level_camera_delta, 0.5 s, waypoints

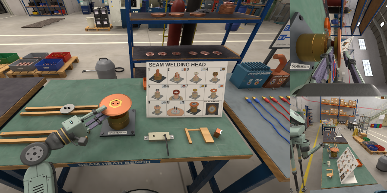R -185 402 372, 68 0 73, 0 -100 0, 29. Base. Head -4 40. Camera 538, 0 64 77, 100 0 0

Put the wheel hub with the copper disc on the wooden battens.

R516501518 E499500
